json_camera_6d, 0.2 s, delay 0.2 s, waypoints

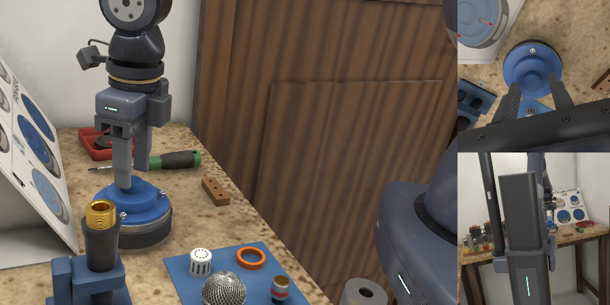R -131 24 610, -11 90 43, 29 -38 88, 42. Camera 392, 11 -90 -42
{"arm": {"position": [-0.131, 0.024, 0.610], "rotation": [-0.951, -0.223, 0.216, 0.289, -0.379, 0.879], "gripper": 0.042}}

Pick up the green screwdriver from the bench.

{"arm": {"position": [-0.110, -0.012, 0.668], "rotation": [-0.950, -0.309, -0.039, 0.070, -0.332, 0.941], "gripper": 0.042}}
